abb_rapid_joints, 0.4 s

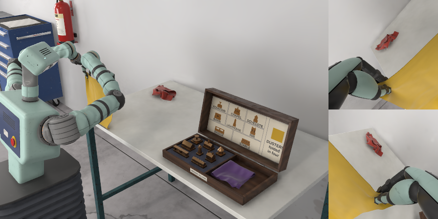R joints 102 7 -46 76 95 -139 124, 517 133 232, 0 0 -100, 100 1 0, 0, tips 12 38 105, 19 42 105, 4 42 107. L joints 67 93 -34 111 108 -90 67, 517 352 232, 0 0 -100, -100 -1 0, 0, tips 11 -39 103, 19 -44 106, 4 -42 107. Torso joints 200. Base. Camera -407 -1419 953, 58 69 -43, 76 -65 -3
T_ROB_R: MoveAbsJ [101.5,7.1,-46.2,76.5,94.7,-138.6,124.2], vmax, fine, tool0;
T_ROB_R: g_MoveTo 0.0;
T_ROB_R: Set_thumb [11.9,37.6,105.0];
T_ROB_R: Set_index [18.5,41.9,105.4];
T_ROB_R: Set_middle [4.1,42.1,106.9];
T_ROB_L: MoveAbsJ [66.5,92.7,-34.0,111.1,108.2,-90.3,66.6], vmax, fine, tool0;
T_ROB_L: g_MoveTo 0.0;
T_ROB_L: Set_thumb [11.4,-38.8,103.5];
T_ROB_L: Set_index [18.6,-43.6,106.0];
T_ROB_L: Set_middle [4.0,-41.7,106.8];
Set_torso [200.2];
Set_base [0.0,0.0,0.0];

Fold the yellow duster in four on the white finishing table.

T_ROB_R: MoveAbsJ [100.9,7.9,-50.0,72.2,87.8,-127.5,115.7], vmax, fine, tool0;
T_ROB_R: Set_thumb [16.2,67.6,90.1];
T_ROB_R: Set_index [15.0,22.0,94.8];
T_ROB_R: Set_middle [4.2,29.5,99.4];
T_ROB_L: MoveAbsJ [65.3,88.2,-35.5,107.7,102.9,-88.5,65.1], vmax, fine, tool0;
T_ROB_L: Set_thumb [15.9,-62.8,90.5];
T_ROB_L: Set_index [15.4,-23.1,95.9];
T_ROB_L: Set_middle [4.3,-29.2,100.2];
Set_base [0.0,0.1,0.0];
